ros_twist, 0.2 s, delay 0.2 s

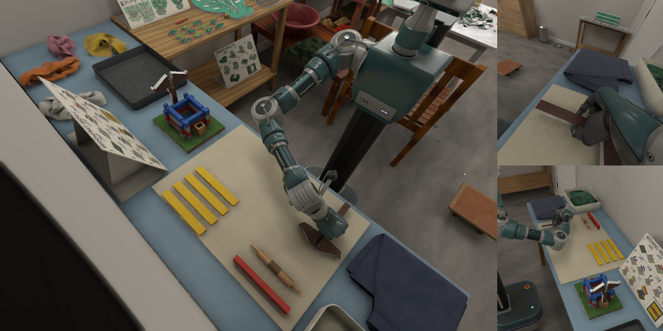R 433 156 36, -41 0 -91, 2 100 0, 10, tips 15 28 124, 16 62 125, 7 44 73, -10 41 65, -21 39 58. Base. Camera 902 149 835, -44 -36 -82, -69 72 6

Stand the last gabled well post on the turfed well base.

twist: {linear: {x: 0.019, y: -0.259, z: 0.117}, angular: {x: -0.50, y: -0.52, z: -0.52}}
gripper: {position: 0.000}
thumb: {thumb_x: 0.000, thumb_y: 0.000, thumb_z: 0.000}
index: {index_x: -0.001, index_y: -0.006, index_z: 0.003}
middle: {middle_x: 0.000, middle_y: 0.001, middle_z: -0.005}
ring: {ring_x: 0.000, ring_y: -0.001, ring_z: -0.006}
little: {little_x: -0.002, little_y: 0.002, little_z: -0.006}
cmd_vel: {linear: {x: 0.000, y: 0.000}, angular: {z: 0.00}}
